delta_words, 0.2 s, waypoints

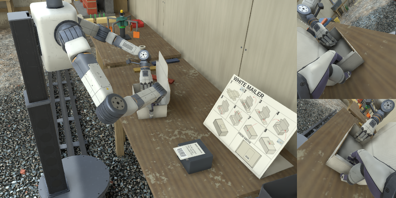R 16 863 1273, 0 100 1, -17 -1 99, 35, tips 15 22 124, 21 72 125, 4 73 125, -12 73 121, -28 71 109. L -25 864 1507, 0 100 -1, -6 1 100, 3, tips 15 -33 123, 21 -52 125, 3 -51 124, -12 -57 120, -27 -49 110. Base. Camera 883, 0 52 86, 100 -1 0

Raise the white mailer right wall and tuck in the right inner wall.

R down 1 tipaway 0 close 18t501510498i500494499m500496499r499501500l500498500 L down 1 tipaway 0 close 3t501475490i498520490m501506497r500500500l500500500 B500500500
